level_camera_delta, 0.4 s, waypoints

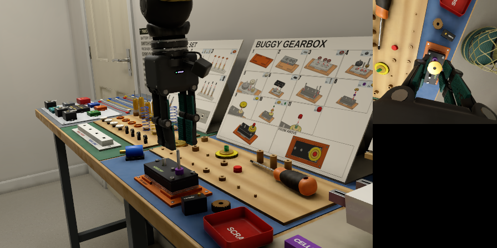R -29 182 663, 1 100 1, -86 1 -50, 31. Camera 291, -1 24 97, 100 6 0

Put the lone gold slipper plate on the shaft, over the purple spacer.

R501503499500500500494
